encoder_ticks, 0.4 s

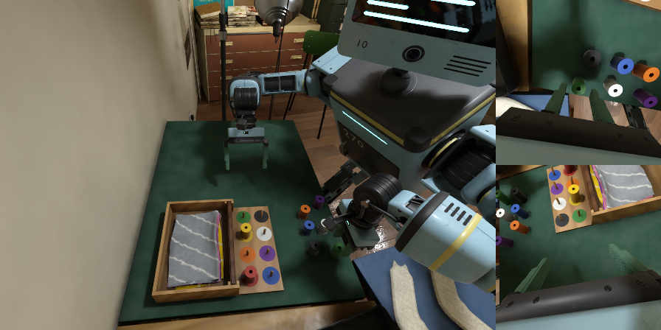R joints 96 49 -56 120 83 -75 -4, 491 -128 101, 20 53 -83, 93 -36 0, 110. L joints 135 54 -101 136 93 -84 59, 375 208 72, 1 0 -100, -37 -93 0, 44. Torso joints 317. Base. Camera 760 344 643, -36 -61 -70, -89 45 6
3136,2607,1410,3418,2997,1192,1999,110,3585,2666,895,3592,3111,1094,2717,44,317,0,0,2048

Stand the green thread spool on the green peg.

3136,2607,1410,3418,2997,1192,1999,110,3533,2668,866,3604,3040,1121,2733,44,317,0,0,2048
